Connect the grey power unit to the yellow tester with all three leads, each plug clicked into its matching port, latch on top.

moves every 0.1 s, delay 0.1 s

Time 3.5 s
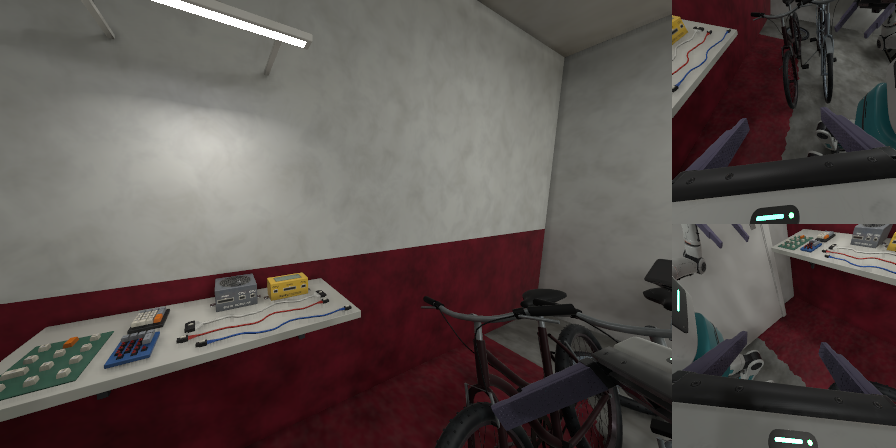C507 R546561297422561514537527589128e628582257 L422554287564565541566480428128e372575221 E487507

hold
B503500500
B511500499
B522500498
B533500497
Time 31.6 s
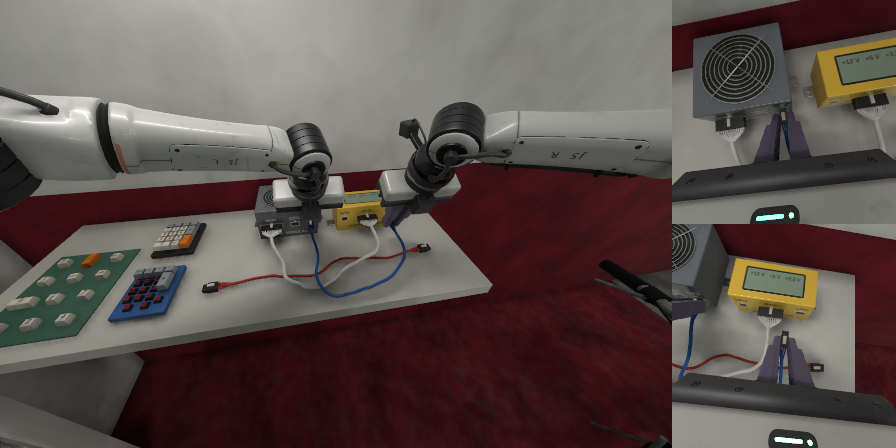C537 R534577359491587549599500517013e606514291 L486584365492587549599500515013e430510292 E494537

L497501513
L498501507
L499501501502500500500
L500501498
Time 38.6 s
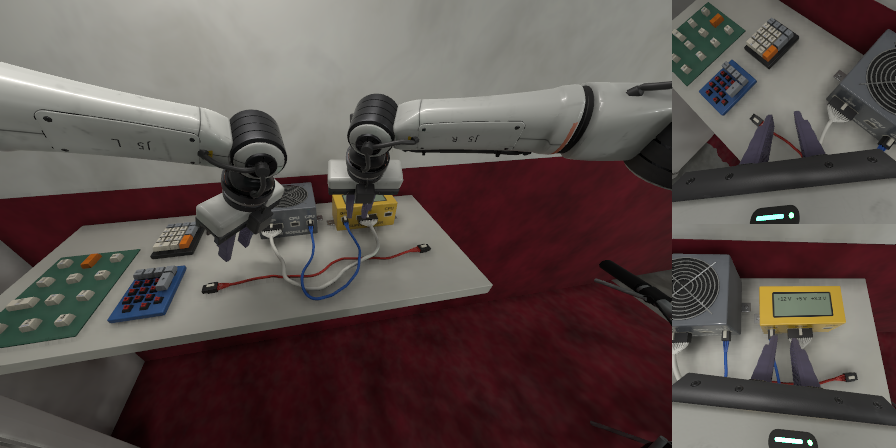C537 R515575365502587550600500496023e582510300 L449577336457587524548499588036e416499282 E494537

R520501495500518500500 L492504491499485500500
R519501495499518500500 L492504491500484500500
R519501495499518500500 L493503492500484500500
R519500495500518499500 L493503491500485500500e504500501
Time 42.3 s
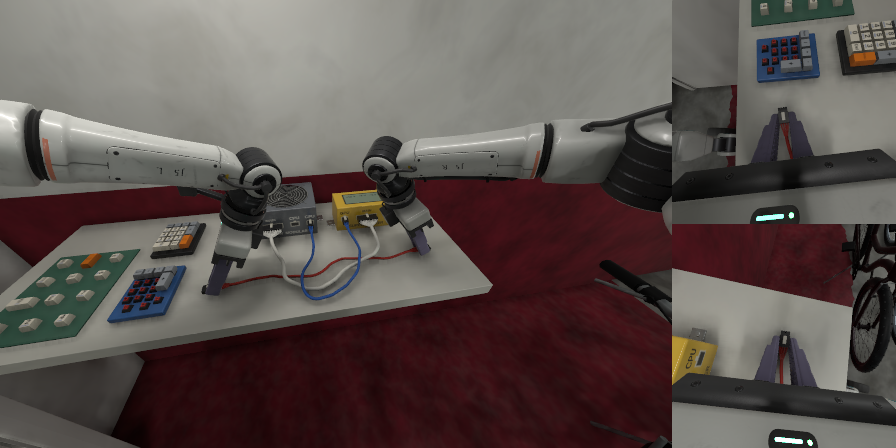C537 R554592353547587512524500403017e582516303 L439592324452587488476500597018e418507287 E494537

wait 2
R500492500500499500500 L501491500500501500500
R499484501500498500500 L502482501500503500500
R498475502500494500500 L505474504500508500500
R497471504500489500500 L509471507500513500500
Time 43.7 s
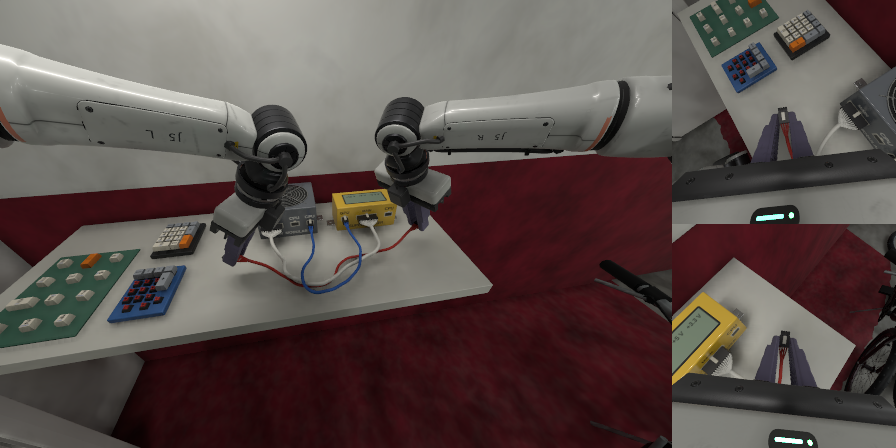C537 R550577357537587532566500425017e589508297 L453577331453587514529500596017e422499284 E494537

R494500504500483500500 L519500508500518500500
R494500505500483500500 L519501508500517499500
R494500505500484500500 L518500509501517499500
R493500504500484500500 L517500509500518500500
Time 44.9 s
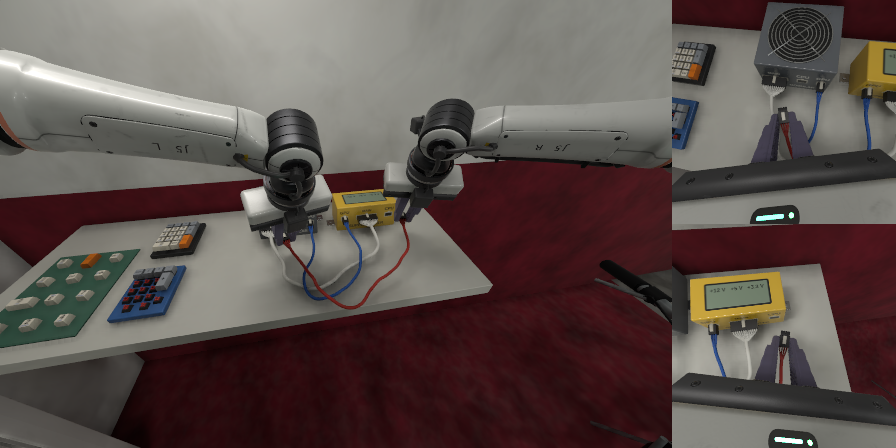C537 R542577364504587549600500492017e603512291 L475577345479587544590500543018e422500285 E494537

R496510507500486501500 L505511521500516500500
R496512508500488501500 L503513522500513500500
R497512508500492500500 L501512519500507500500
R498510506 L499509514
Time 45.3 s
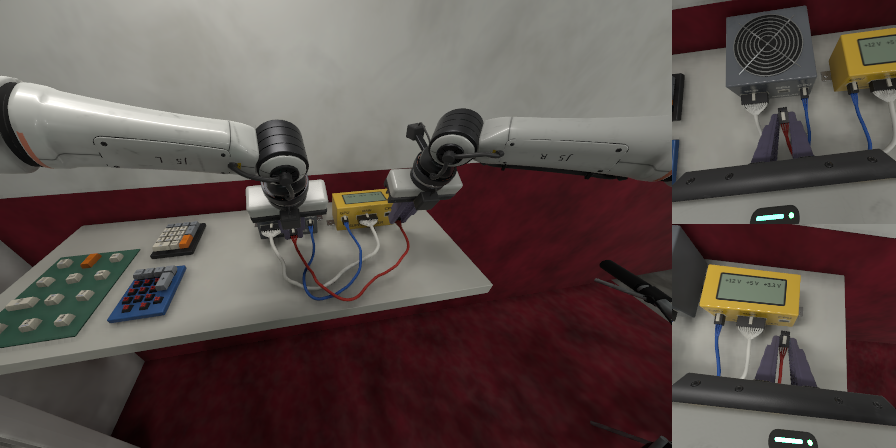C537 R540581367492587548599501514017e606516291 L477581354490587548598500519018e420506287 E494537

R499506503 L499505508
hold
R500500500
hold
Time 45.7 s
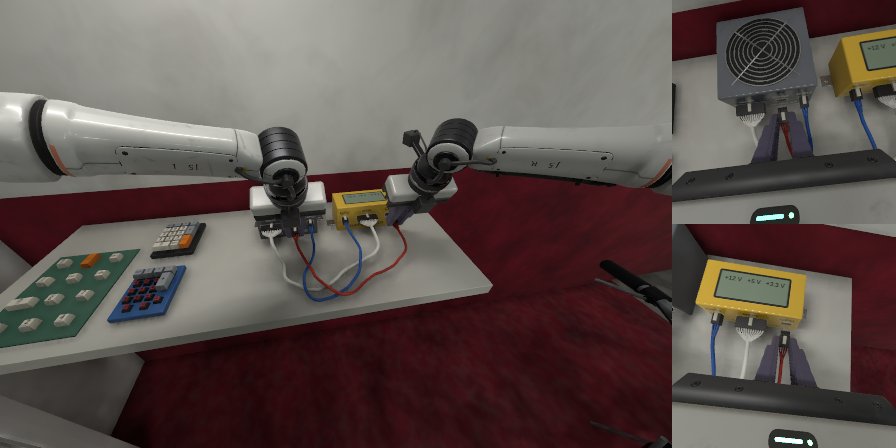C537 R539584369491587548599500517017e605517292 L477584358491587548598500518018e420508288 E494537

R500500501 L500500501500501500500
R499500505 L499499505
R498500509500499500500 L498499509500501500500
R498500509 L499499508
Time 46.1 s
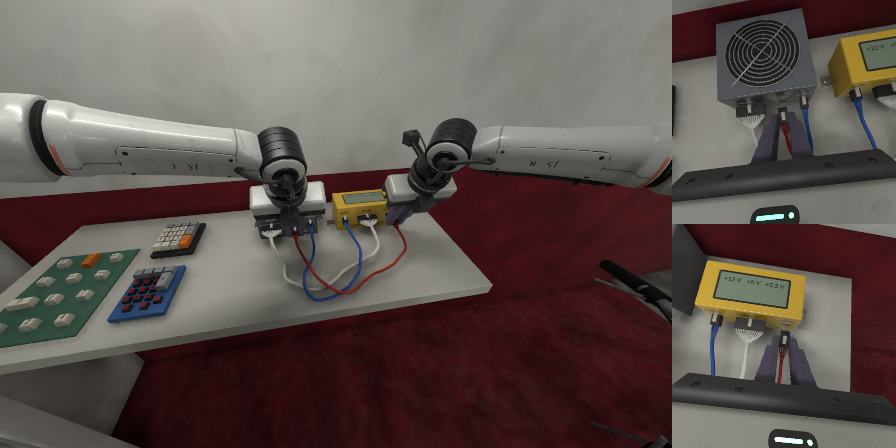C537 R539584370491587548599500517017e605518292 L477584359491587548599500517018e420508288 E494537

R498500507 L500500506
R499500507 L499500507501500500500
R499501508501500500500 L498500508
R499501510 L497501510501500500500
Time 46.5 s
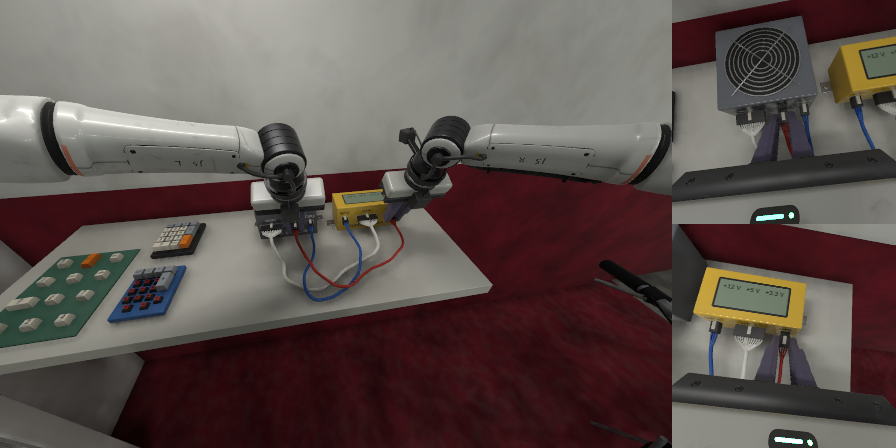C537 R538584373491587548598500518017e602518294 L477583362492587548599500516018e421510289 E494537

R498501512 L497501513
R498501514502500500500 L497501514502500500500
R498501514 L497501515
R499501507 L499501506
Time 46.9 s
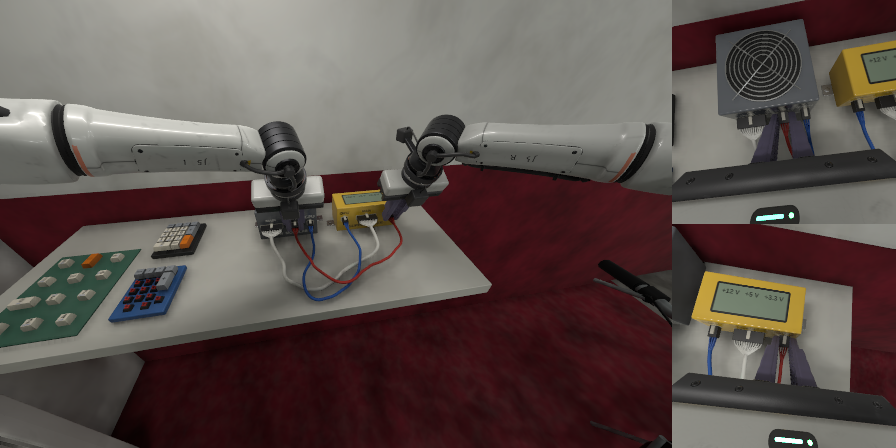C537 R538584376492588547598500518017e601518296 L476584365492587548599501516017e422511290 E494537

R500501501502500501500 L500501501502500499500
R501501499e504497497 L500501498
R501500498 L500500497500500500500
R500500499 L500500498
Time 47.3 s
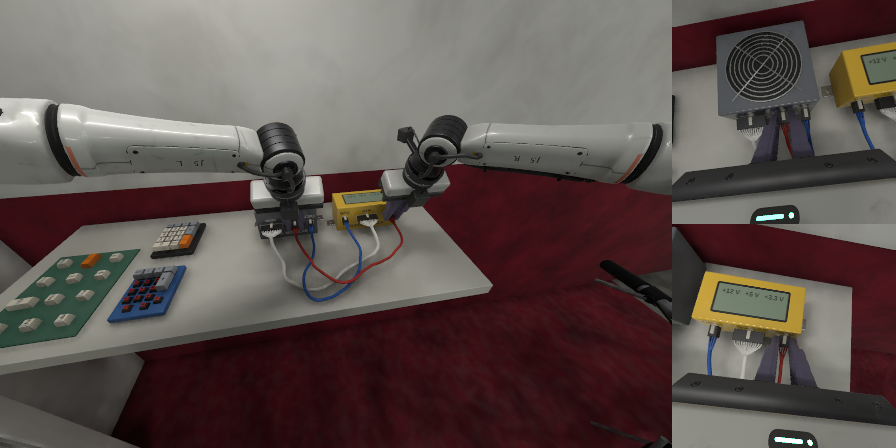C537 R538584375491587548598500518017e602518294 L476584364492587549599500516017e421510289 E494537

R500500500 L500500499
hold
hold
R500500500499500500510 L500500499499500500510
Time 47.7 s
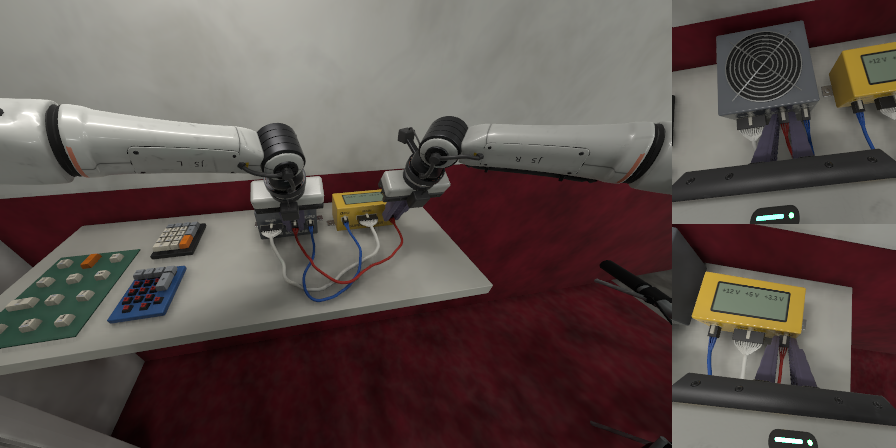C537 R538584375491587548598500518017e602518294 L476584364492587549599500516017e421510289 E494537

hold
hold
L500501499500500500500
R500500500
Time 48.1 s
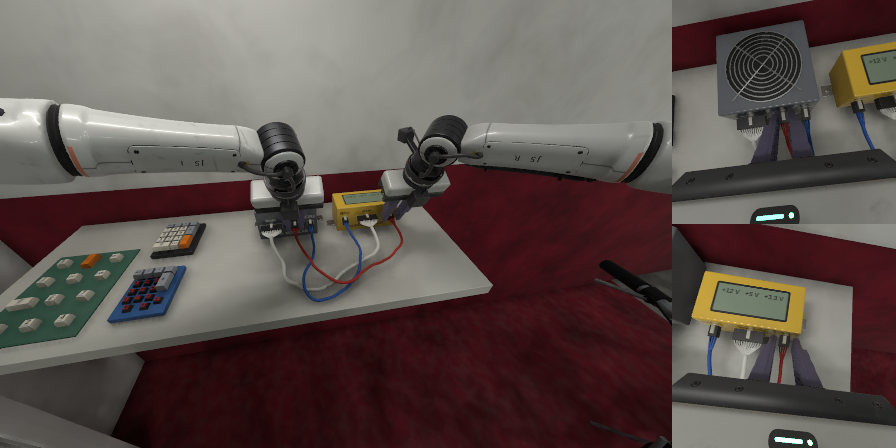C537 R538584375491587548598500518027e602518294 L476584364492587548599500516025e421510289 E494537

hold
R500496499 L500496499
R501489497 L501489497
R504481493 L498480492
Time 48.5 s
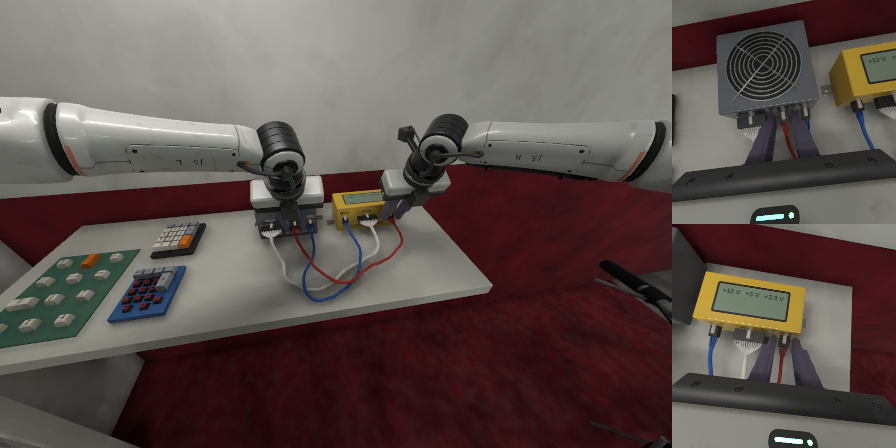C537 R538583374491587548598500518027e602518294 L476583363492587548599500516027e421510289 E494537

R510474489 L491474487e488483488
R518471486 L481474483
R528472485 L471478480
R532476485500500500540 L465481478500500500540
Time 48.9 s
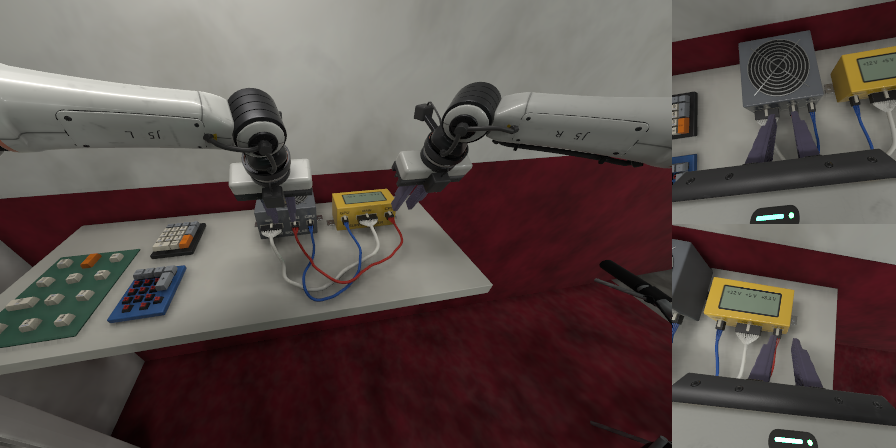C537 R544571369491587548598500518027e607514290 L470572357492587549599500516027e415504284 E494537

R530479486500500500540 L462483478499500500540
R524483489500500499540 L464484479499500500540
R517489493499500499540 L468485481499500500540
R509494496499500500540 L474488485499500501540e479496479
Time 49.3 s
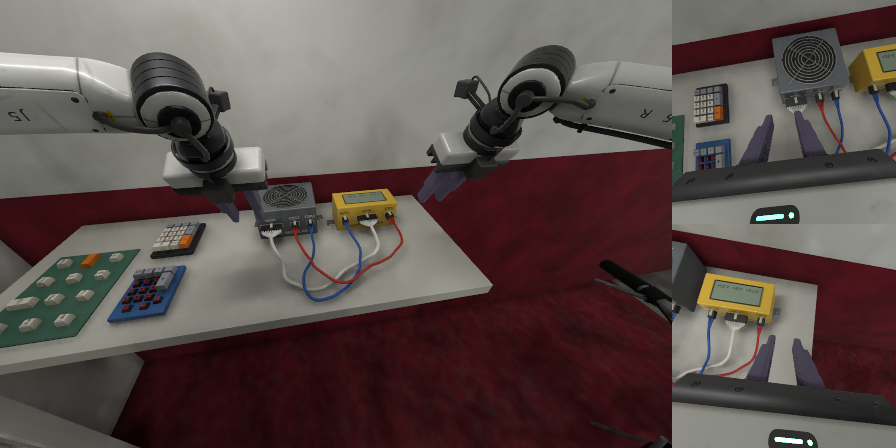C537 R556562364491587549598500518042e616514280 L454564347493587549599499516049e399501273 E494537

R503497499500500500537 L482492490500500501531
R501500500 L490496494
hold
L499500500
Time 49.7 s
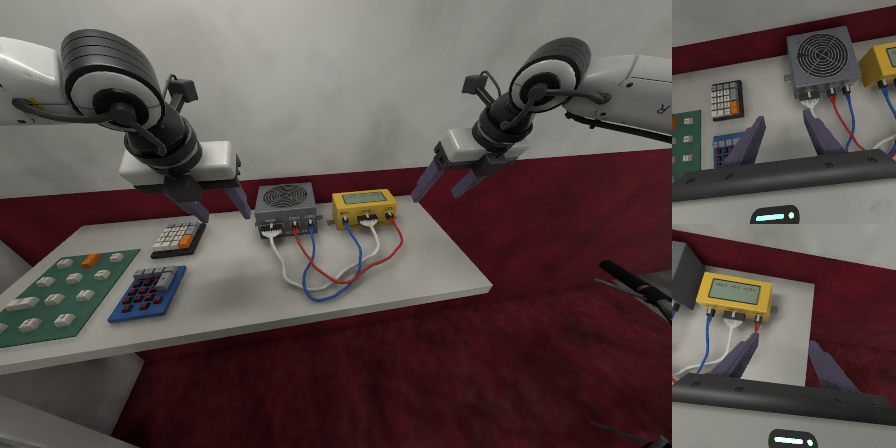C537 R558561363491587548598500518090e618514279 L448561343492587549599500516076e392500266 E494537

hold
hold
hold
hold
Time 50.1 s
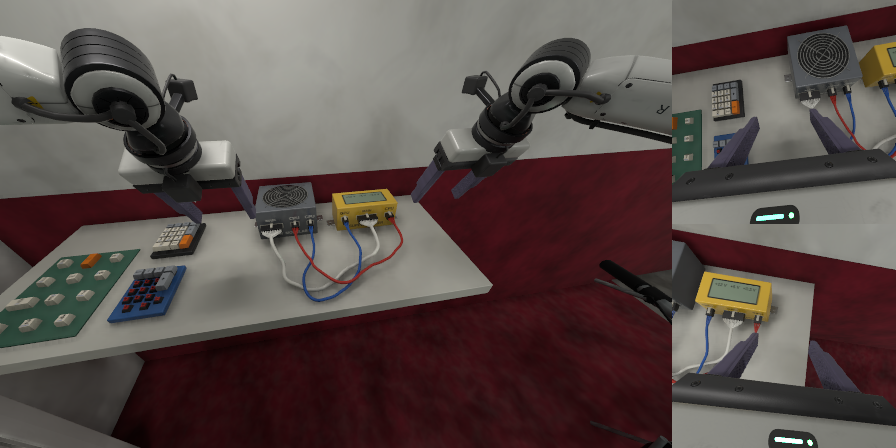C537 R558561363491587548598500518090e618514279 L447561343492587549599500516090e392500266 E494537

hold
hold
hold
hold
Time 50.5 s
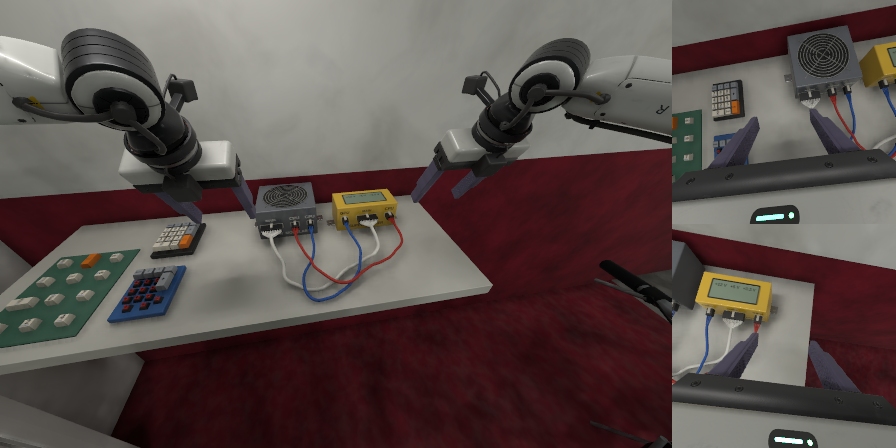C537 R558561363491587548598500518090e618514279 L447561343492587549599500516090e392500266 E494537

done
